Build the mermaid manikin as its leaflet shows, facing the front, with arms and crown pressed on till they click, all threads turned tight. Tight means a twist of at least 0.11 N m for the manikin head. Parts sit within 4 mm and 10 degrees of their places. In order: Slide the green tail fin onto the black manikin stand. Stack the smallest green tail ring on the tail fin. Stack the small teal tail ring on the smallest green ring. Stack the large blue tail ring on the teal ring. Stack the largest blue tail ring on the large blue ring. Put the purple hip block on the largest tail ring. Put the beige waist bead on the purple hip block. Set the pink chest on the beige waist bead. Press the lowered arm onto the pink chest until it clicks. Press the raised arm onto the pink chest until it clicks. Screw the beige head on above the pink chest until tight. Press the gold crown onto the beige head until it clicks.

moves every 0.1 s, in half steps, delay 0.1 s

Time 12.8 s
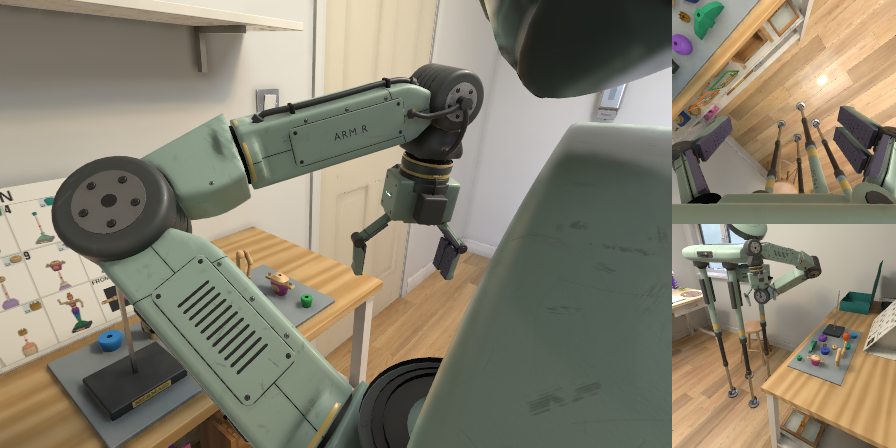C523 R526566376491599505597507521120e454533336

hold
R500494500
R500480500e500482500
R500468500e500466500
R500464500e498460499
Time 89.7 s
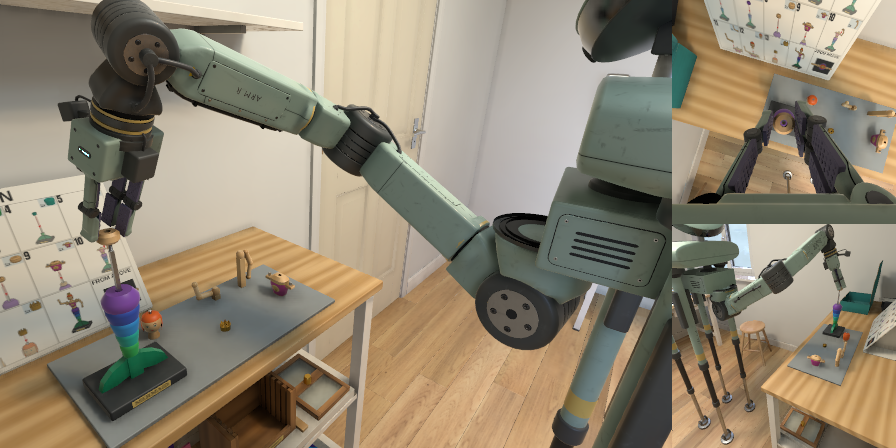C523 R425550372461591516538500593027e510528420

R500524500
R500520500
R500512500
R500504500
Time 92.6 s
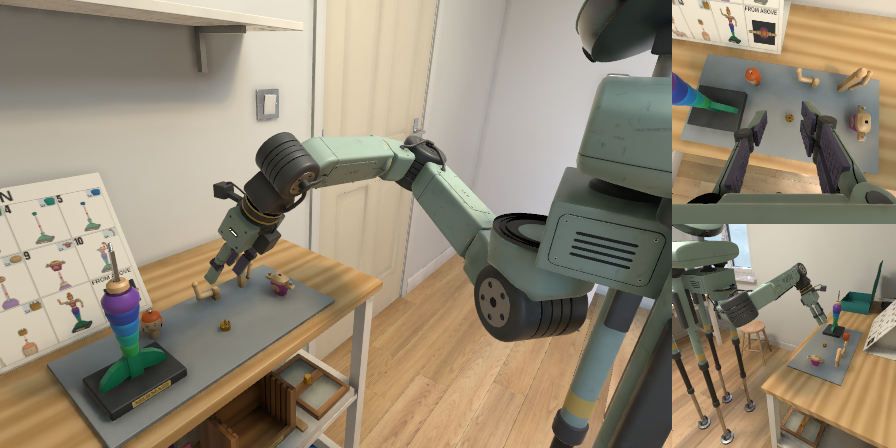C523 R456583404451583528549500587043e546545454

R554542589506510508500
R554542589506508508500
R554540587508508509500
R548536578506510508500
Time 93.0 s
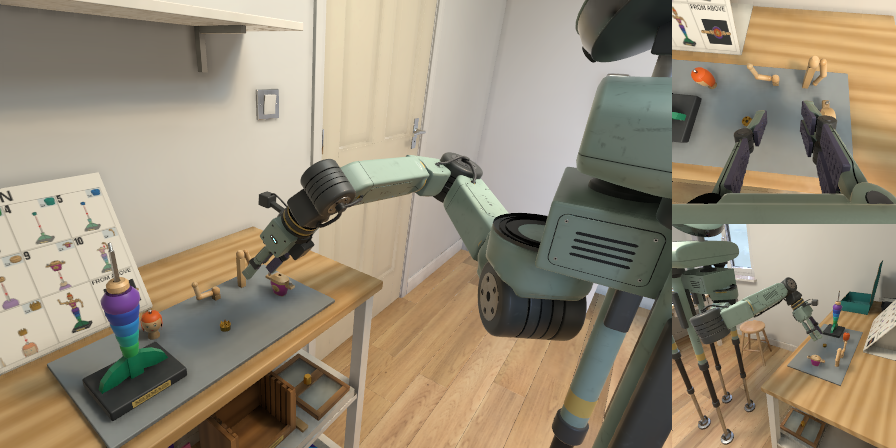C523 R468592423447577534555501584043e570555460

R537528560504508506500
R526520542505504504500
R514510521
R504502508500502500500
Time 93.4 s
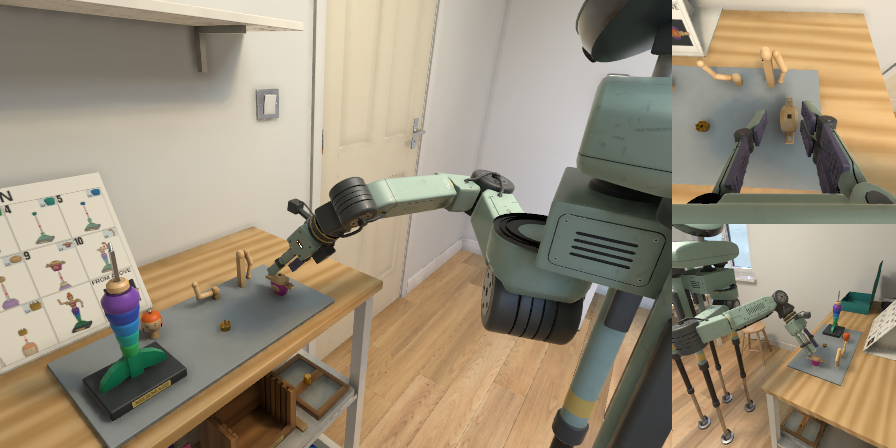C523 R476598437445573540559500581043e587562459

R500500500
hold
hold
hold
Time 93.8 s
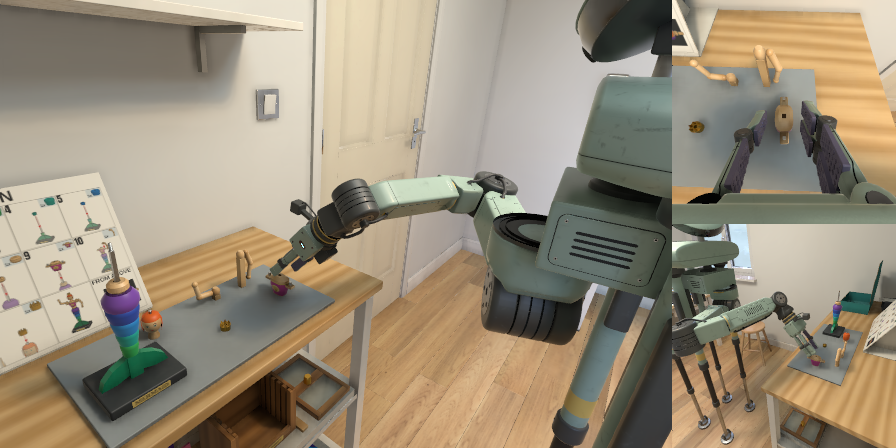C523 R477599438445573540560500580043e588562459

R494518504
R489534509500498500500
R487538508
R489536507
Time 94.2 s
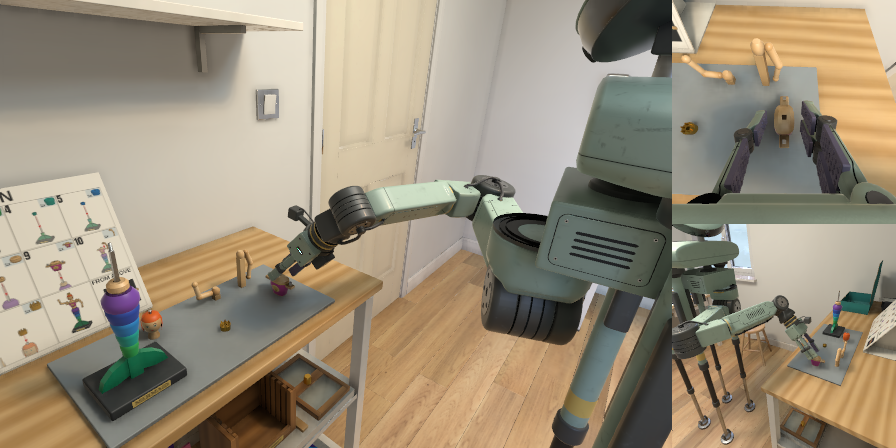C523 R475604439445573540559500581043e587566460

R491532508
R494526506
R497516503
R497506501
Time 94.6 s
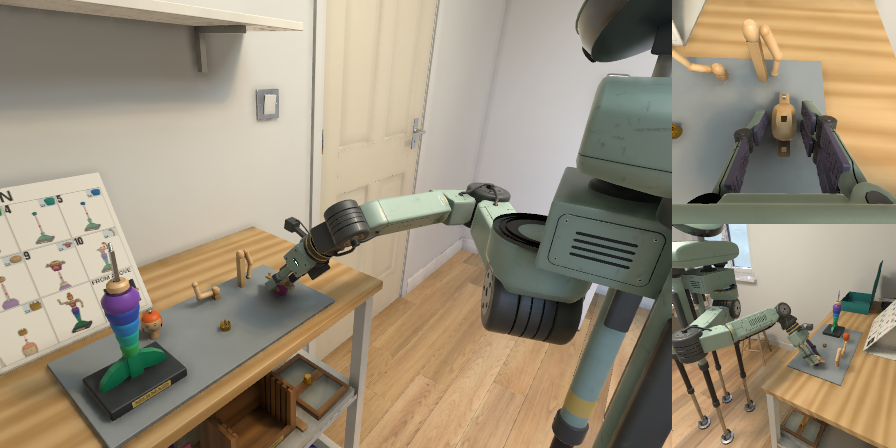C523 R473610440445573540559500581043e586569460

hold
R500500500500500500478
hold
hold
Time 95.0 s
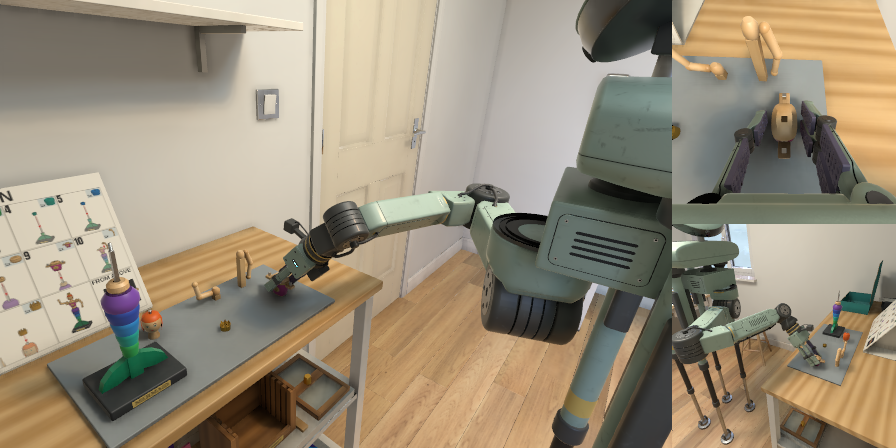C523 R473610440445573540559500581038e586569460

hold
hold
hold
hold
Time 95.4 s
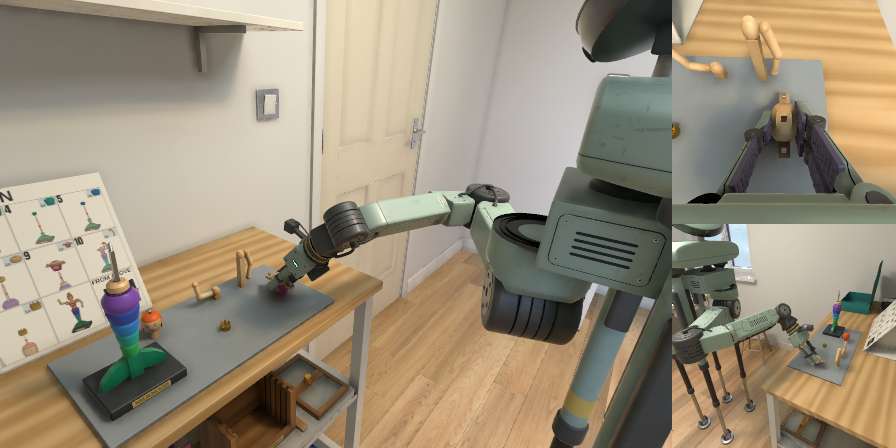C523 R473610440445573540559500581026e586569460

R500498500500500500494
hold
hold
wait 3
R500480500
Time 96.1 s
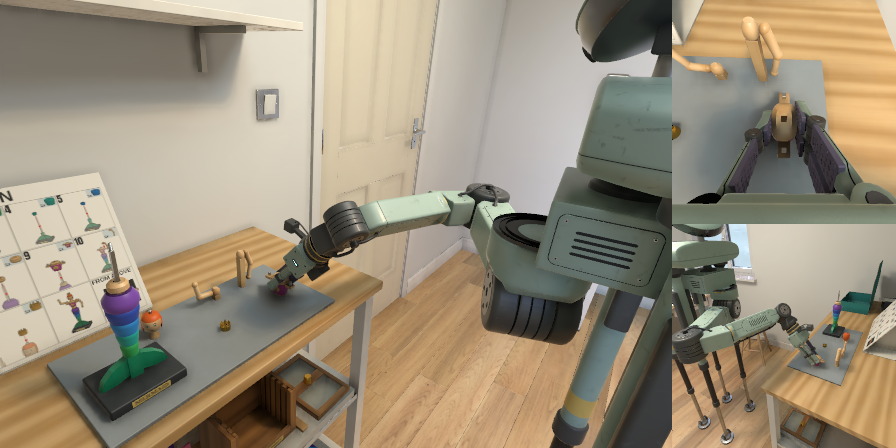C523 R473610440445573540559500581026e586569460

R497456495500496500500
R482440477500482500500
R465436459500468500500
R454434447500458500500
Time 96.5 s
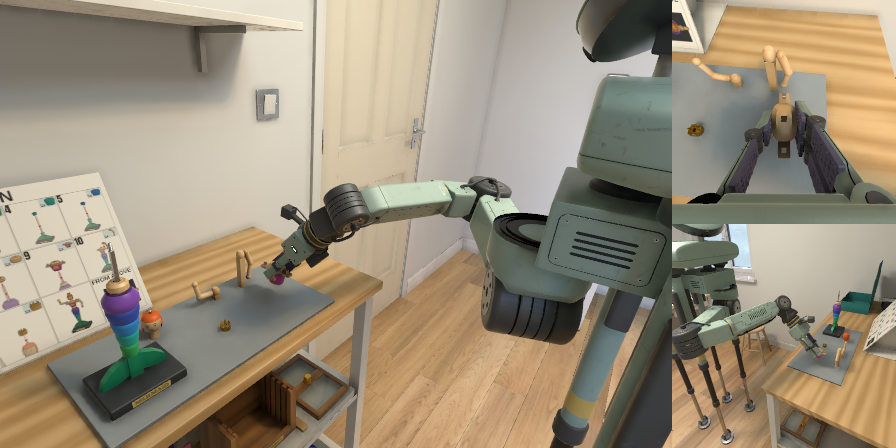C523 R471600437442573535551500586026e586565460

R450436440500452500500
R449436437500448500500
R449436437499448502500
R449436437499450502500
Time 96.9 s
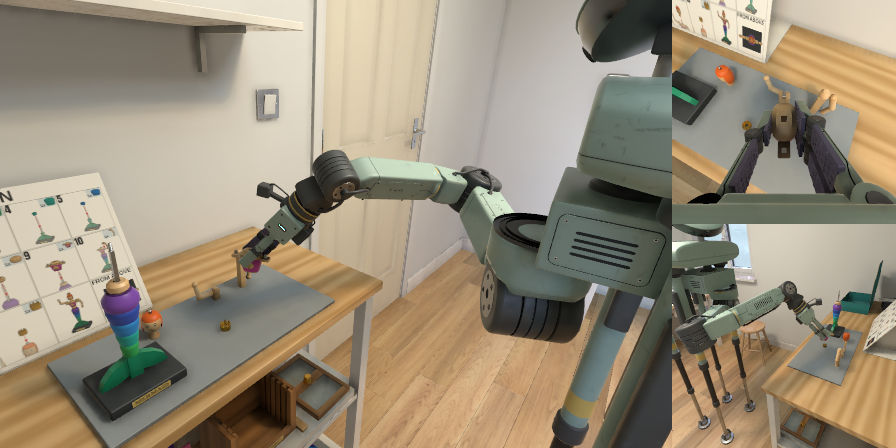C523 R460586424433574512517499598026e579560460

R449438437499450502500
R449438437499450502500
R451438438500450500500
R451436438500450500500
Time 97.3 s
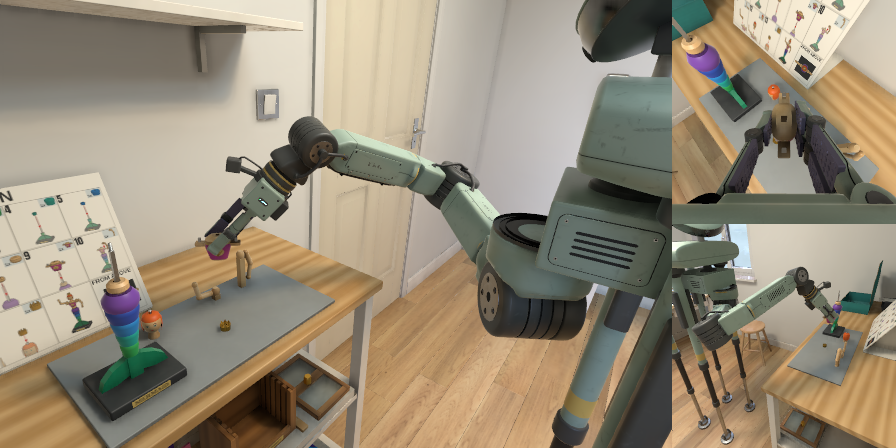C523 R449572410433573486480500598026e566558460

R451436438499450502500
R452438439499452502500
R452438439500452500500
R453442443500454500500
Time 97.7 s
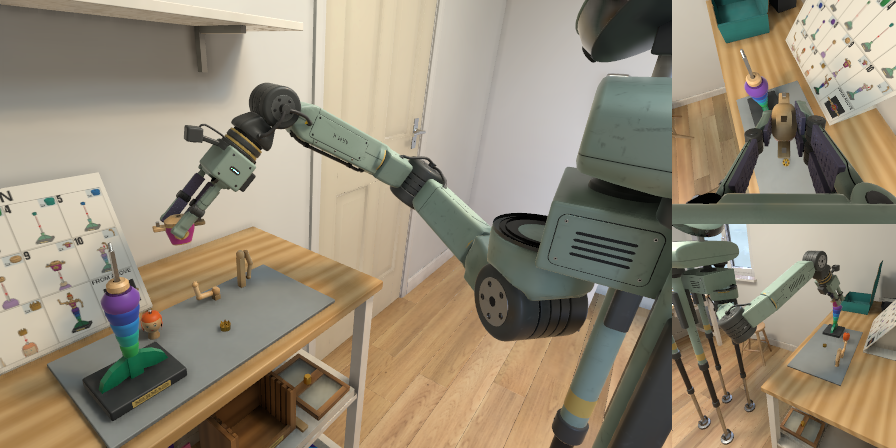C523 R437556395446574460441500581026e541555454

R458446447499458502500
R467456458499466502500
R479472472499478502500
R490486486
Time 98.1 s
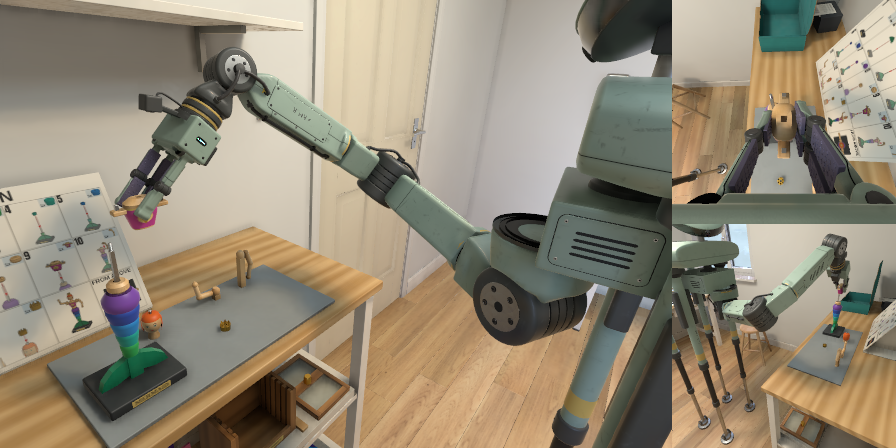C523 R429547386458573447422500562026e526551446

R497496497500498500500
hold
hold
R495502484
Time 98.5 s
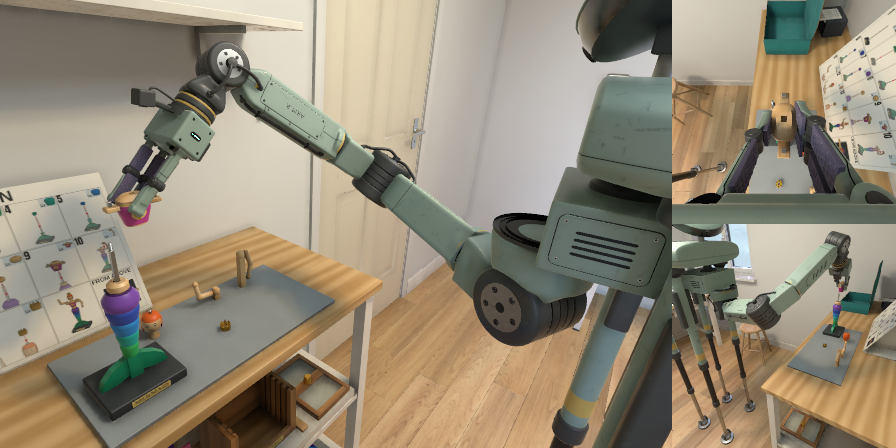C523 R429546385458573446421500562026e525551446

R491502468
R488502458
R486502458
R488502460
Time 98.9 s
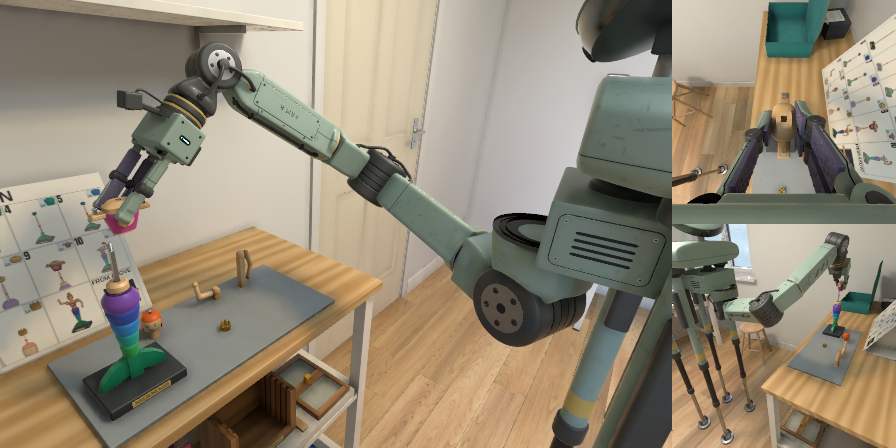C523 R427546378458573446421500562026e522550444

R491502470
R495506484
R499514496
R502520501
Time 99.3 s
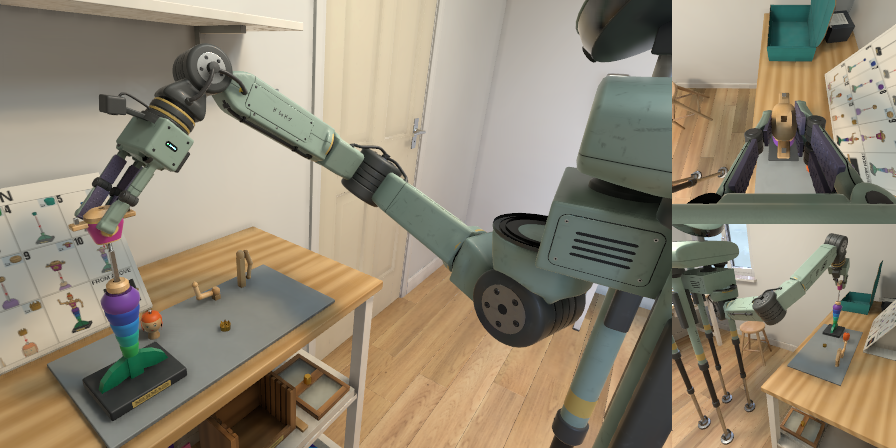C523 R425548373458573446421500562026e519549441

R502522501
R500522500
R500520500
R500512500
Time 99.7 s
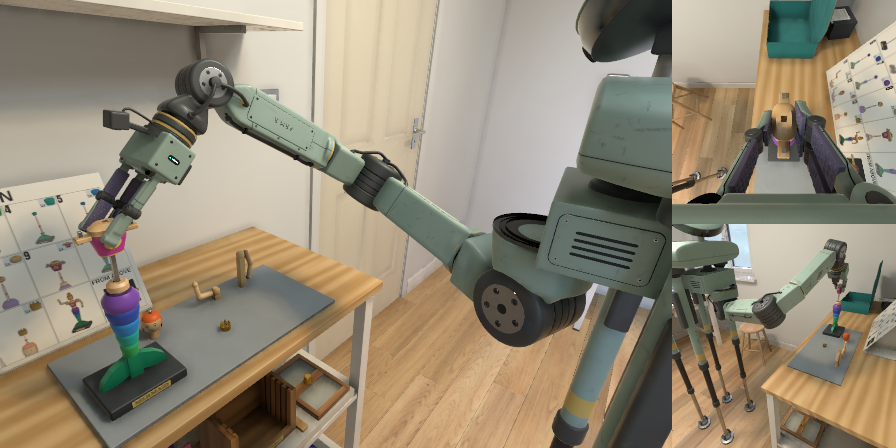C523 R425552373458573446421500562026e520552443

hold
hold
R500514500
R500530500
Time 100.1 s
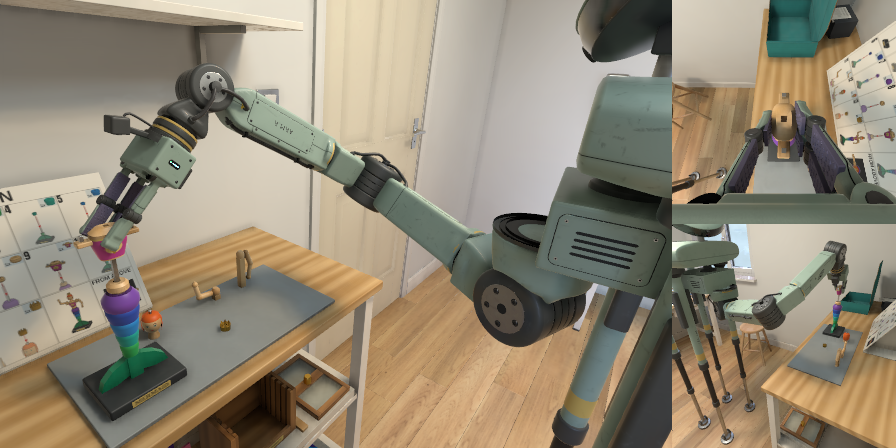C523 R425554373458573446421500562026e520553443

R499536502
R500534500
R500528500
R500522500500500500518
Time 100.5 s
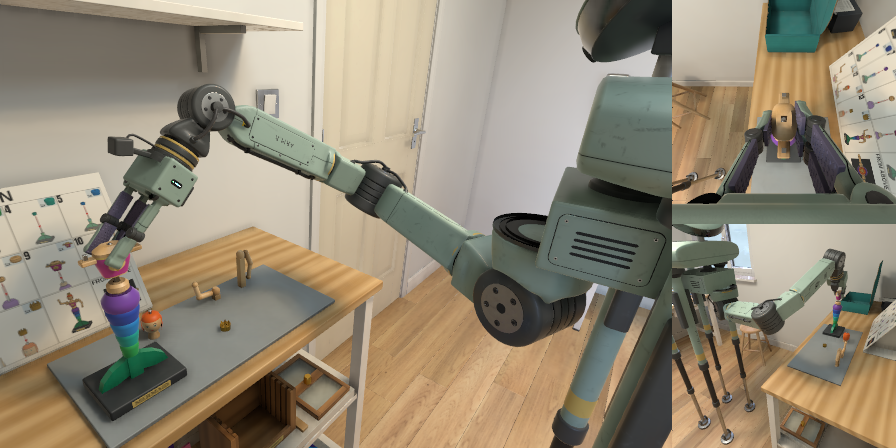C523 R425561373458573446421500562026e521557445

R500510500
hold
R500500500
hold
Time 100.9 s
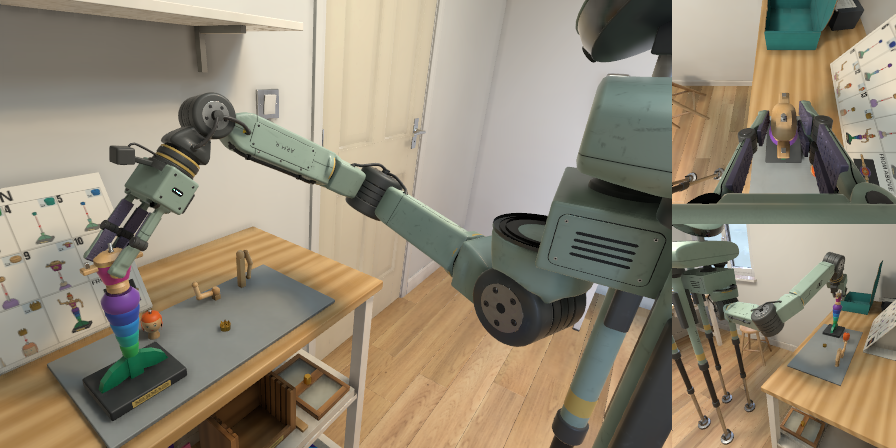C523 R425563373458573446421500562044e522558445

hold
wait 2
R513494517
R528490538500500500489
R537494562
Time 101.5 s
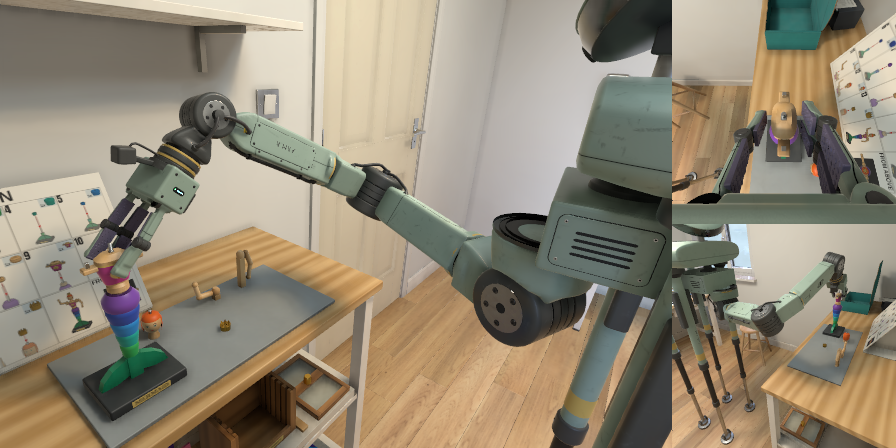C523 R426563374458573446421500562044e523558446

R541504580499500502500e554528534
R540516591e555538532
R534528591497500501500
R528532595
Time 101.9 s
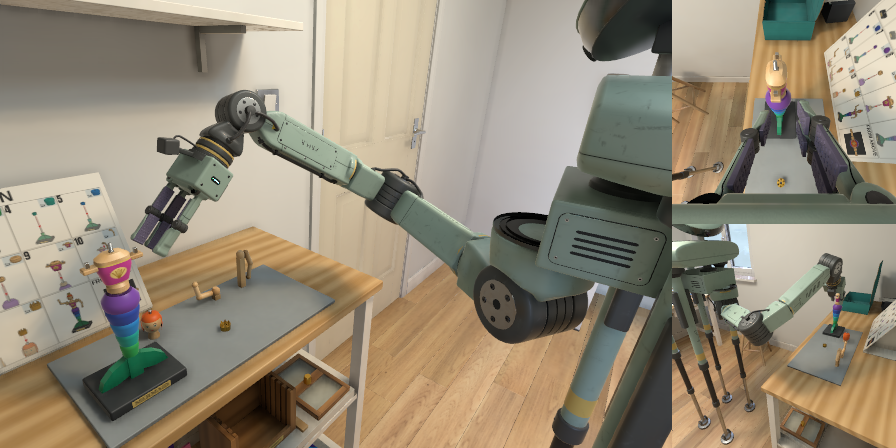C523 R435564390457572446422499562033e534564453

R528532595497500501500
R529534593497500501500
R531534594497500501500
R531534594
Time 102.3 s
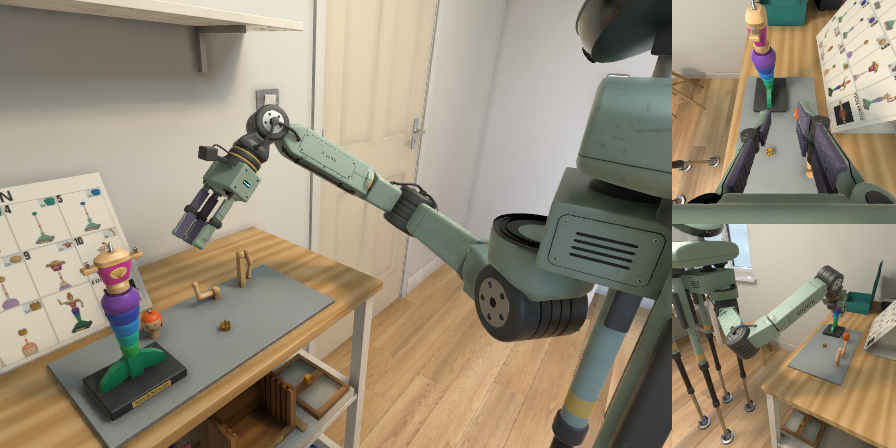C523 R442572414455570444422500562033e548575458

R530532591497502501500
R529532593
R529532593497500501500
R528532591
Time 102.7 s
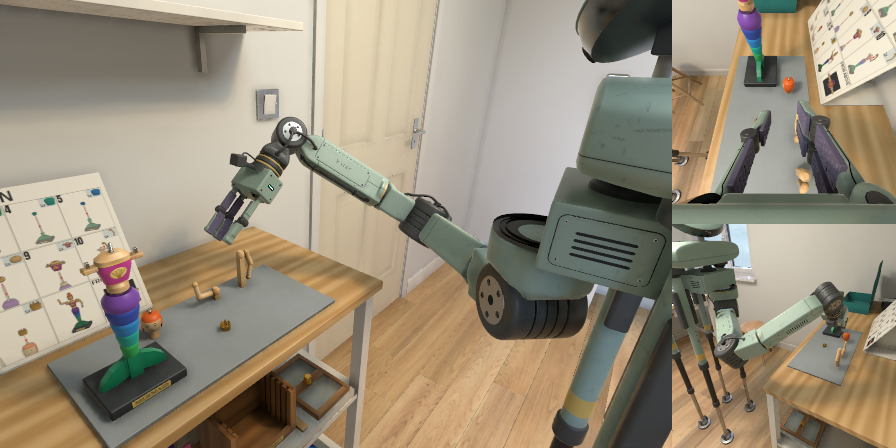C523 R448578432454568443422500563033e555580459

R526530582499502502500
R520522563
R512514542500500500500
R506506521
